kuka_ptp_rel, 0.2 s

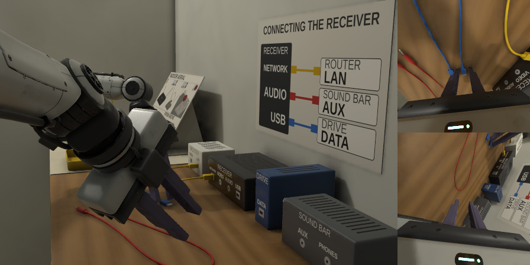R joints 104 69 -118 134 -133 41 -38, 469 -171 113, 59 38 -71, 60 38 70, 30. L joints 68 51 -76 88 93 -66 -41, 534 210 19, 13 -41 -90, 95 32 -1, 30. Torso joints 308. Camera 302 -718 338, 32 93 -18, 95 -32 0

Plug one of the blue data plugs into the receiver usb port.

L: PTP_REL {A1 -0.07, A2 -0.10, A3 -0.03, A4 -0.21, A5 -0.01, A6 0.07, A7 -0.13}
